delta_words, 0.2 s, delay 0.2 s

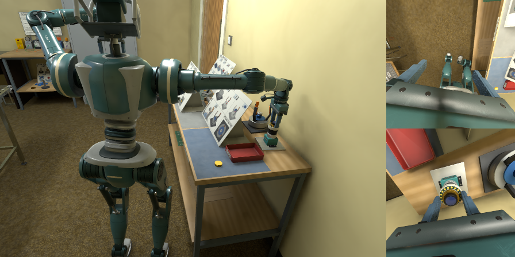R 455 543 1039, 0 100 1, -7 -1 100, 49. L -428 264 1245, 0 100 0, 100 0 -8, 110. Base. Camera 684, 2 50 87, 100 -3 0

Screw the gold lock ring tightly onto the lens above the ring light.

R right 0 ccw 46 tipright 1 close 40 L right 0
